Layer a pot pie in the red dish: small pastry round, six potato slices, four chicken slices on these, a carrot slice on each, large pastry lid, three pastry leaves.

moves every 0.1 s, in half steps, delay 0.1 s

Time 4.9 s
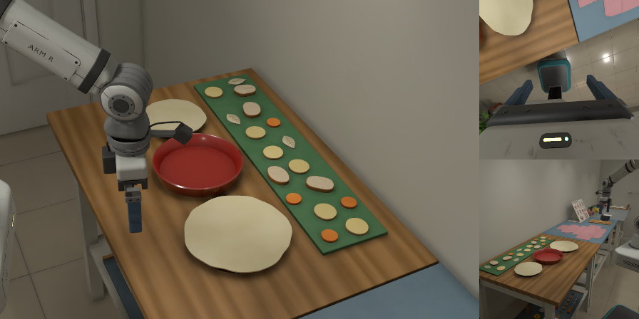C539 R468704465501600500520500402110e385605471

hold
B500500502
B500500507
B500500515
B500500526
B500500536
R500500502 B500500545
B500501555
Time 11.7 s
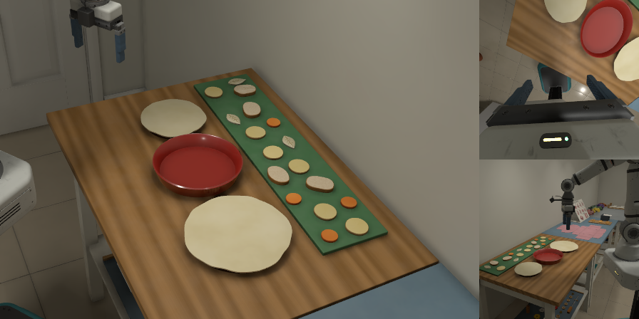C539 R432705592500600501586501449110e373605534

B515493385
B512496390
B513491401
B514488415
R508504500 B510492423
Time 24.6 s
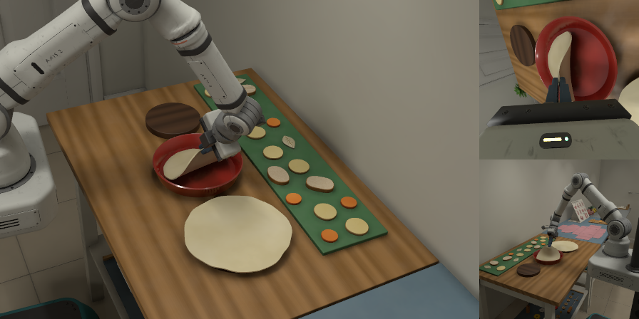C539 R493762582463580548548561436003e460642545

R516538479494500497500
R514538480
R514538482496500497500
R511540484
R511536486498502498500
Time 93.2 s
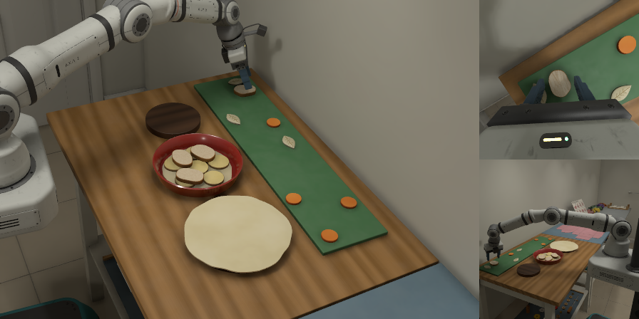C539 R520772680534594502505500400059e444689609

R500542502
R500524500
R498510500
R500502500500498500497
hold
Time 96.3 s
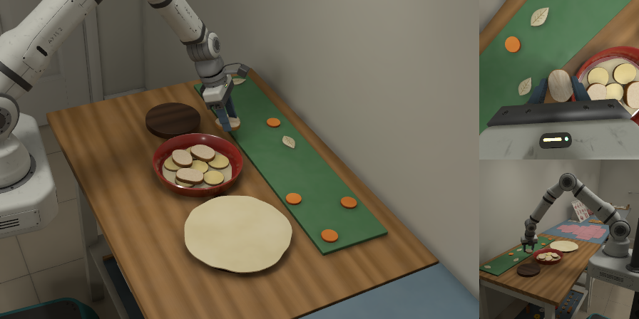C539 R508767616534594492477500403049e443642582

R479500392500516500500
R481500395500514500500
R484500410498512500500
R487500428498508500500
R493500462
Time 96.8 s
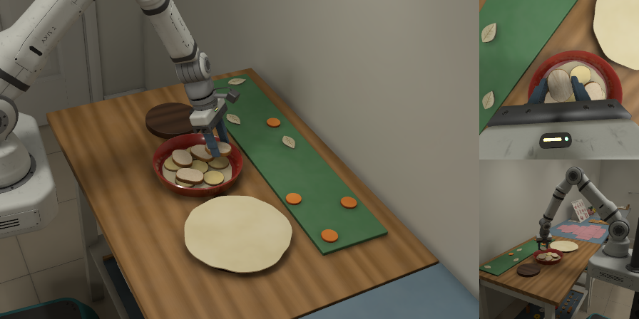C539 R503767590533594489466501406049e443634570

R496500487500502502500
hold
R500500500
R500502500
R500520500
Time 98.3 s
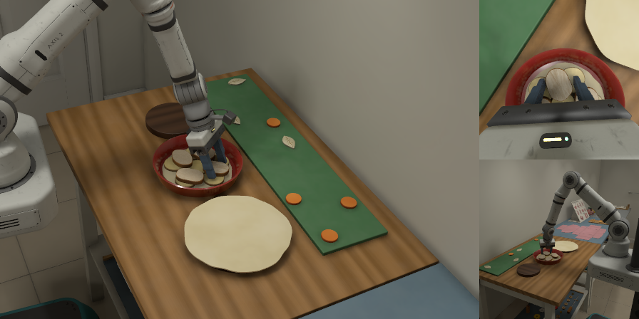C539 R502778583532594487463500407057e449640571

R500462500
R509428498500500500491
R535426488
R569452480
R592480475500500502500
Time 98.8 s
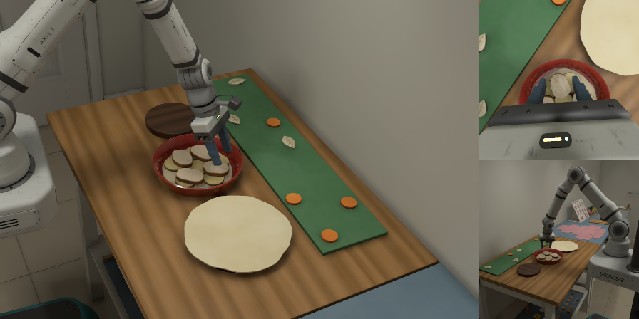C539 R507766582532594487463500407048e444633566

R601498472
R605506471
R607510471500500500500
R605510471
R603508470502500500500
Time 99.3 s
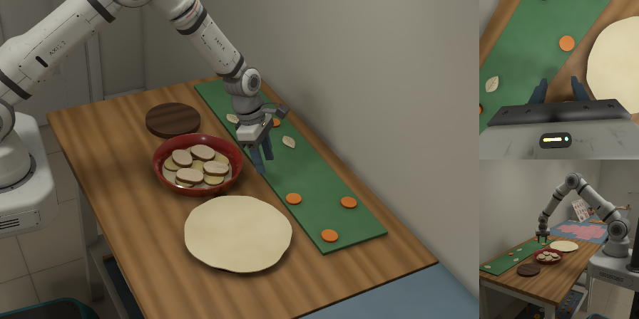C539 R534766574531594487463500407048e456642560

R605506471
R605508471500500500500
R605508471
R605508471500500500500
R605508471500500500500
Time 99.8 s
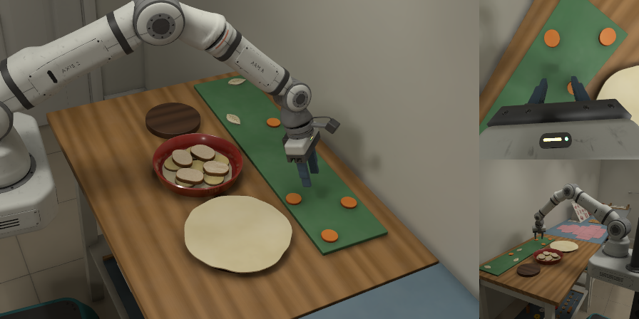C539 R559768567530595488463500407048e469659555

R603508470500500500500
R590506474500500500500
R571504481
R539500489
R513498496
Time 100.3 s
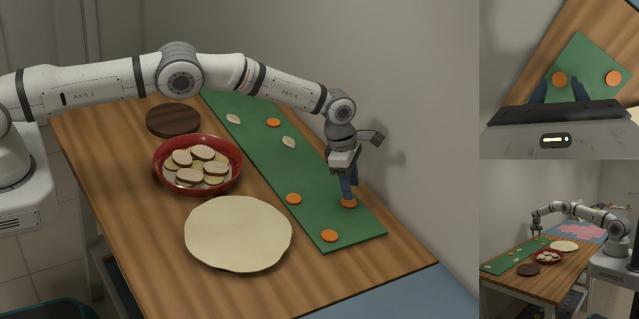C539 R585770560528595488463500407048e480687550

hold
hold
R502518500
R500536500
R500548498
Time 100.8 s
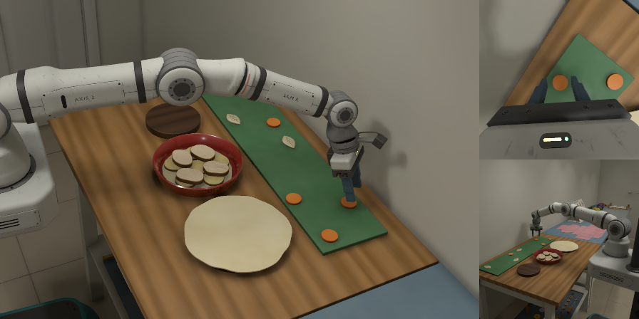C539 R585772559529595488463500407048e480691550

R500540498
R500526500
hold
hold
R500502500500502500488
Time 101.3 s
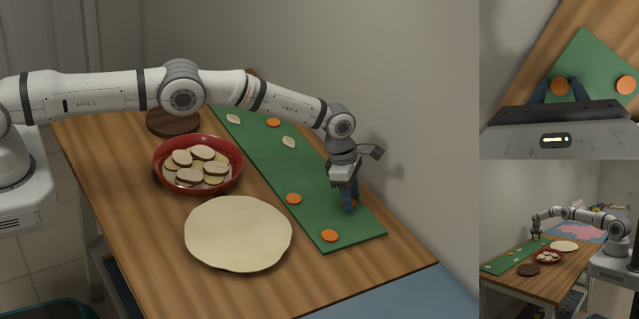C539 R586779559529595488463500407048e481697550

hold
hold
hold
hold
hold
R498470498
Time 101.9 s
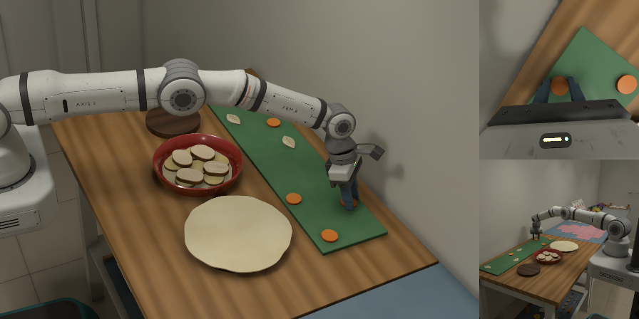C539 R586779560529595488462500407036e481697550

R492440500
R466430510500504500500
R433448520500510500500
R409470528500516500500
R397490530500518502500
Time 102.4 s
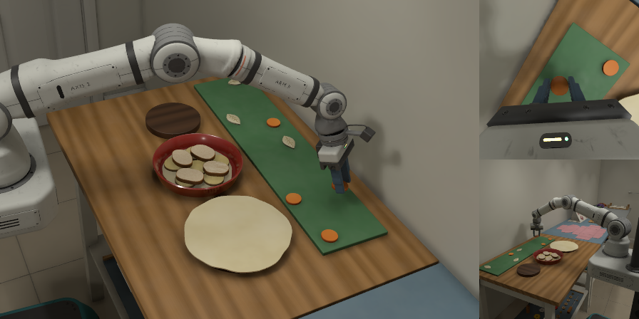C539 R576767562529595487457500409036e477678551

R393500531500518502500
R393502531500518502500
R393500531500518500500
R393500531500516500500
R393500531500516502500
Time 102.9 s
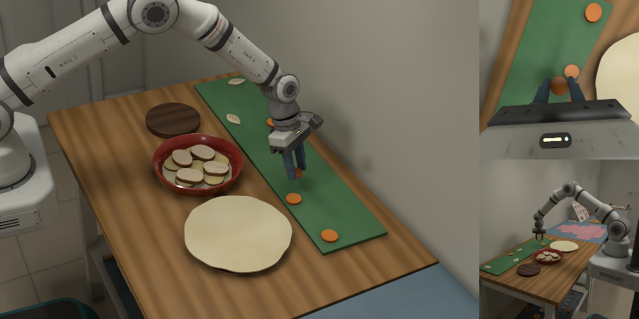C539 R551767570527595483444500417036e466655558

R394500531500518502500
R394500531500518502500
R394502531500518502500
R394500531500518500500
R394500531500518500500
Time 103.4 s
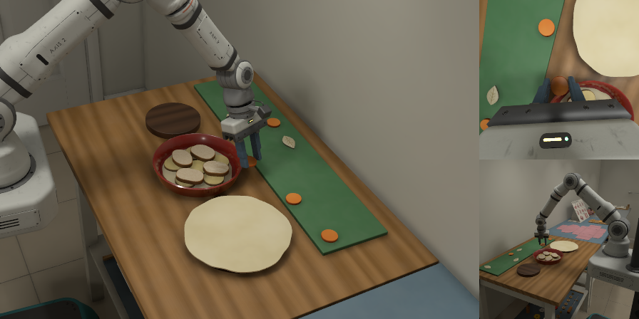C539 R522767578523595479432500427036e454642565

R393500531500518500500
R393502531500518502500
R394500531502518502500
R399500530502518500500
R410500524500514500500
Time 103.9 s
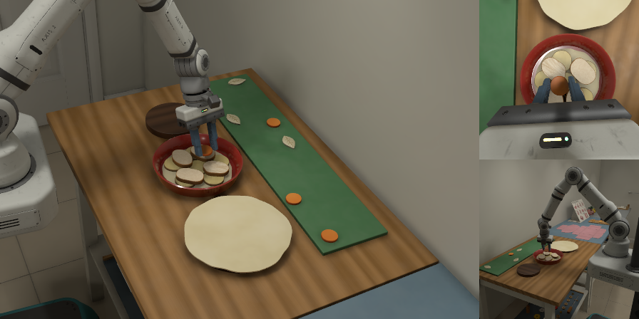C539 R494767587519595475421500439036e441634573

R429500519500510502500
R461500511500506502500
R487500504
hold
hold
R500520500
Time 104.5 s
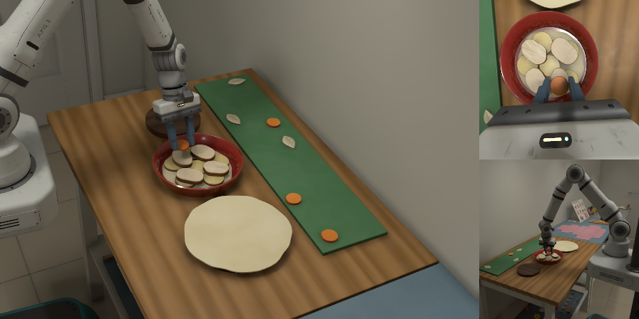C539 R479767591517595474416500445036e435631577

R500540500
R500540500
R500526500500502500507
R500514500
hold
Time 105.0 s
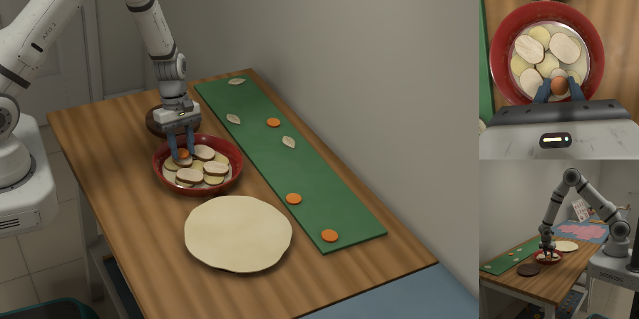C539 R479774591517595474416500446039e438636580

hold
hold
hold
R504464499
R516434493502500500507
R546440480506500503500
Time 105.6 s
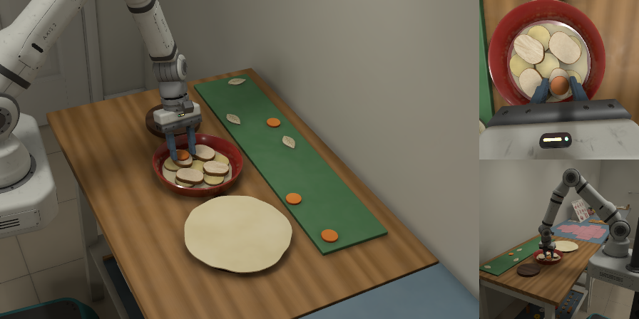C539 R479775591517595474416500446043e438635579

R578472466509500506500
R597498459511500508500
R600508458511500506500
R598510457509500506500
R600510458509500506500
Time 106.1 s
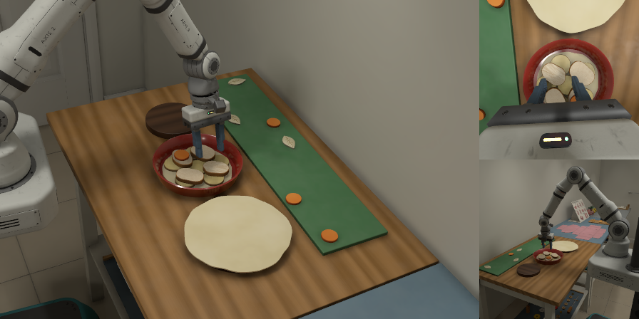C539 R496765584512597480416500446050e445634567

R600510458511500506500
R598510457511500506500
R597510459511500506500
R599510460509500506500
R600510458509500506500
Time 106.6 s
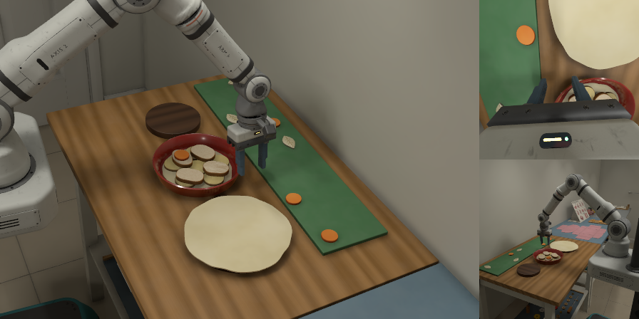C539 R525768572506599491416500446050e460645557

R595510459511500506500
R582508464509502506500
R564506471507502503500
R536502484
R511500494
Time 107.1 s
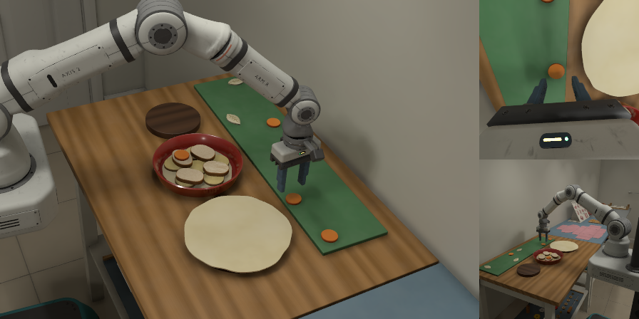C539 R548770562500600500415500447050e472662548

hold
hold
R500518500
R498538502
R498548502
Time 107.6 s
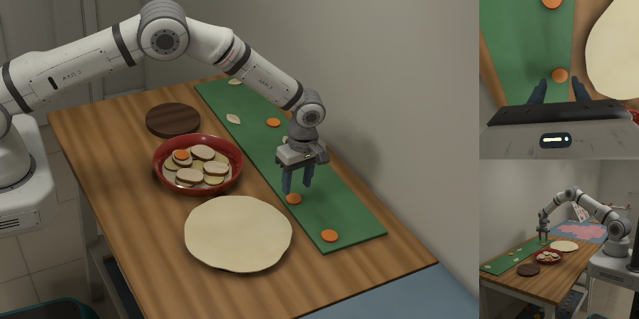C539 R550772561500600500415500447050e473664548

R500540500
R498524500
hold
hold
R500500500500498500487
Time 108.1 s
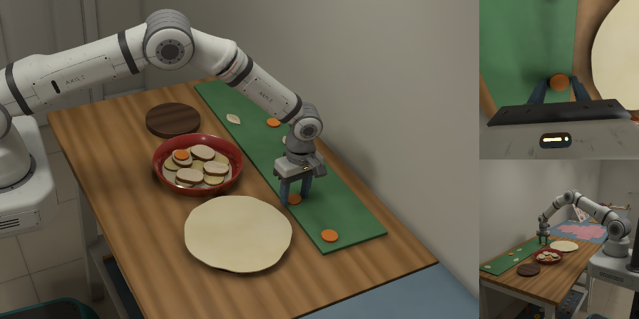C539 R550780561500600500415500447050e475669548

hold
R500500500500500500500
hold
hold
hold
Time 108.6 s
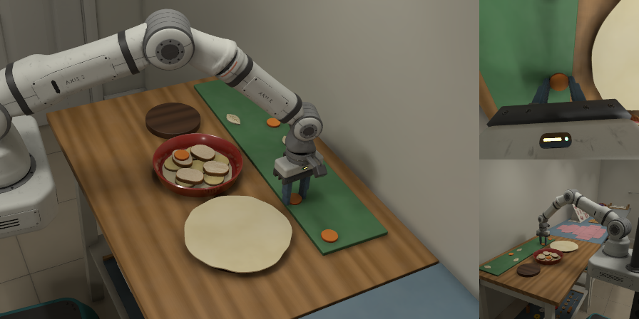C539 R550780561500600500416500446038e475669548

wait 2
R498468500
R491438502
R462432509
R426452517
R403474520
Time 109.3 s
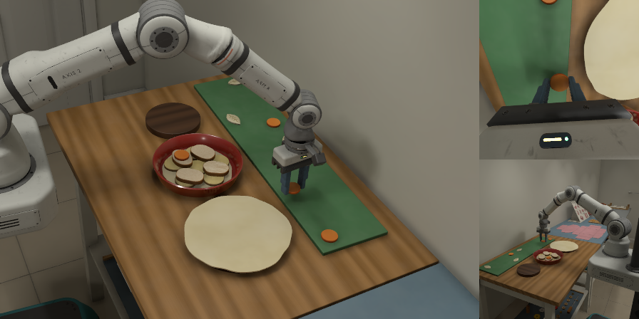C539 R548772561501600500416501446038e471660548

R392490523
R390498524
R390500524
R388500524
R390500522
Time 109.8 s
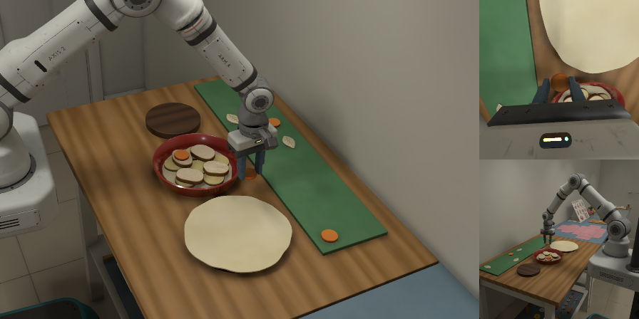C539 R519768568501600500416501446037e458641552

R390500524
R392502523
R405500519
R426500515
R459500511
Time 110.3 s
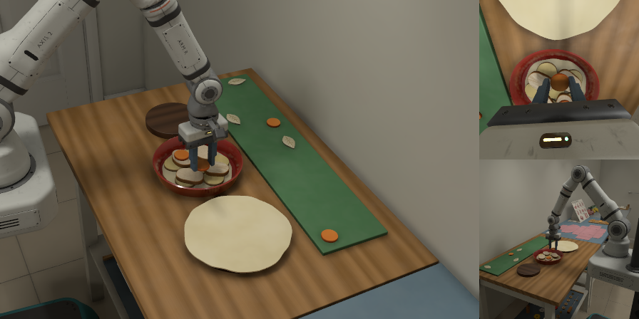C539 R492768574501600500415501447037e446630557

hold
R500500500
R500500498
R498502500
R498520500
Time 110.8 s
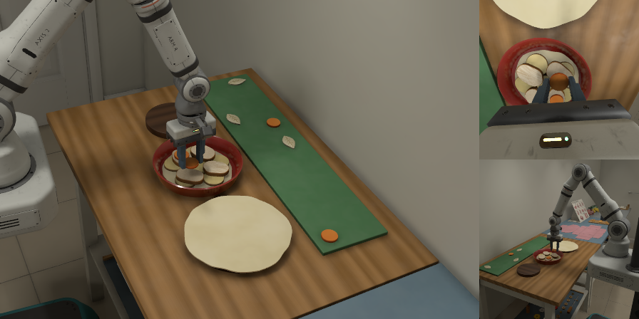C539 R485768576500600500415500447037e443629558

R500536498
R500538498
R500528500500500500507
R498514500
hold
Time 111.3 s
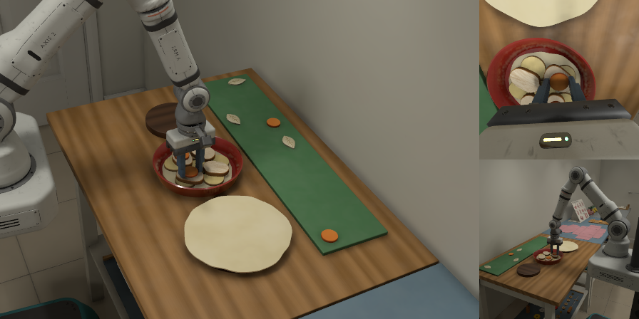C539 R485775575500600500415500447037e448634560

hold
hold
hold
R504466499
R513436494500500500504
R541440477500498500500
